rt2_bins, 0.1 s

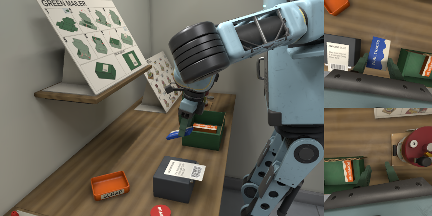R 332 -212 884, 26 0 -97, 17 -98 4, 40. L 325 209 887, 21 1 -98, -6 -100 -3, 54. Base. Camera 147 972 1286, 30 -88 -38, -95 -32 -2

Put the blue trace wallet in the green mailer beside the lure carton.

0 128 128 128 128 128 128 163 119 118 131 131 144 130 135 128 128 128
